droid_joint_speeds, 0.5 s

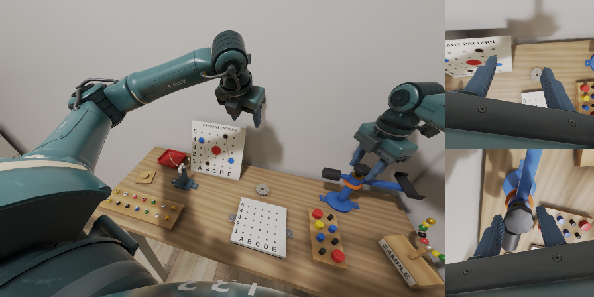R joints 93 11 -92 50 93 -91 -95, 603 -95 161, 0 0 -100, -72 -69 0, 46. L joints 86 53 -67 113 -110 94 55, 508 233 263, 49 1 -87, 0 -100 -1, 62. Torso joints 374. Base. Head 33 39. Camera 101 47 514, 65 42 -63, 55 -84 0

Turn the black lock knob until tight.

[0.01, -0.01, -0.03, -0.01, 0.03, 0.02, 0.65, 0.73, 0.00, 0.00, 0.00, 0.00, 0.00, 0.00, 0.00, 0.44, 0.000, 0.000, 0.000, 0.000, 0.00, 0.00]
